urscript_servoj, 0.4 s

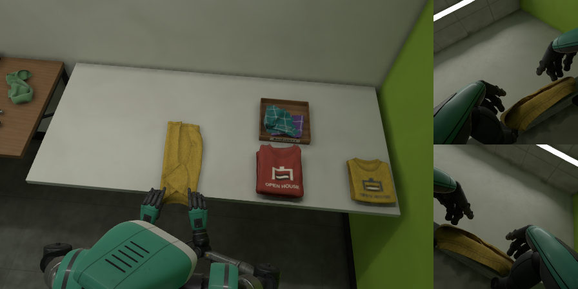R joints 37 32 -84 85 -96 -71 136, 522 -44 798, 94 25 -23, 22 5 97, 63, tips 15 10 125, 21 104 125, 4 71 125, -12 72 122, -27 71 109. L joints 38 38 -86 88 -95 -72 139, 516 79 796, 94 -26 -23, -22 6 -97, 52, tips 15 -19 124, 21 -102 125, 4 -70 125, -12 -71 122, -28 -90 109. Torso joints 229. Base. Camera -199 -185 2262, 57 3 -82, 9 -100 2
servoj([0.6503, 0.5666, -1.4654, 1.4790, -1.6683, -1.2338, 2.3726]) # right
rq_move(88) # right
set_thumb([0.015, 0.010, 0.125]) # right
set_index([0.021, 0.104, 0.125]) # right
set_middle([0.004, 0.071, 0.125]) # right
set_ring([-0.012, 0.072, 0.122]) # right
set_little([-0.027, 0.071, 0.109]) # right
servoj([0.6681, 0.6693, -1.5035, 1.5310, -1.6600, -1.2541, 2.4173]) # left
rq_move(116) # left
set_thumb([0.015, -0.019, 0.124]) # left
set_index([0.021, -0.102, 0.125]) # left
set_middle([0.004, -0.070, 0.125]) # left
set_ring([-0.012, -0.071, 0.122]) # left
set_little([-0.028, -0.090, 0.109]) # left
set_torso([0.229])
set_base([0.000, 0.000, 0.0000])

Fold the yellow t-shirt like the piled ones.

servoj([0.6528, 0.5556, -1.4680, 1.4595, -1.6920, -1.2561, 2.3867]) # right
rq_move(113) # right
set_thumb([0.015, 0.015, 0.125]) # right
set_index([0.021, 0.103, 0.125]) # right
set_middle([0.004, 0.063, 0.126]) # right
set_ring([-0.012, 0.064, 0.122]) # right
set_little([-0.027, 0.062, 0.109]) # right
servoj([0.6730, 0.6622, -1.5049, 1.5124, -1.6841, -1.2719, 2.4342]) # left
rq_move(135) # left
set_thumb([0.015, -0.023, 0.124]) # left
set_index([0.021, -0.104, 0.125]) # left
set_middle([0.004, -0.062, 0.125]) # left
set_ring([-0.012, -0.063, 0.122]) # left
